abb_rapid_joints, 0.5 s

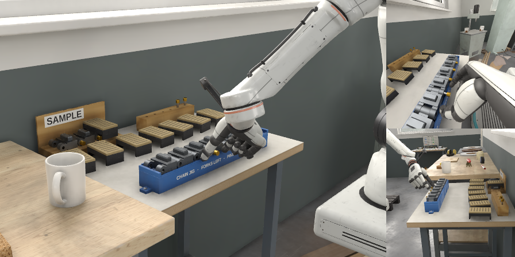R joints -52 9 126 -76 85 161, 480 190 63, 60 -1 -80, -1 -100 0, 43, tips 22 20 177, 21 106 178, 8 61 105, -14 57 93, -30 56 84. Torso joints 430. Base. Camera -285 1168 538, 63 -71 -32, -75 -66 2
MoveAbsJ [-52.4,8.9,126.3,-76.4,84.9,160.8], vmax, fine, tool0;
g_MoveTo 42.5;
Set_thumb [22.2,19.8,176.6];
Set_index [21.1,105.9,178.0];
Set_middle [8.5,61.3,104.7];
Set_ring [-14.0,57.1,92.7];
Set_little [-30.4,55.8,84.4];
Set_torso [429.8];
Set_base [0.0,0.0,0.0];

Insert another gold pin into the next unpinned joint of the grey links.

MoveAbsJ [-52.2,9.1,126.2,-76.5,84.8,160.8], vmax, fine, tool0;
g_MoveTo 31.3;
Set_thumb [21.2,29.0,176.8];
Set_index [21.5,102.2,177.5];
Set_middle [8.4,61.6,105.1];
Set_ring [-14.1,57.2,93.7];
Set_little [-29.9,55.6,84.8];
Set_base [-0.2,0.0,0.0];
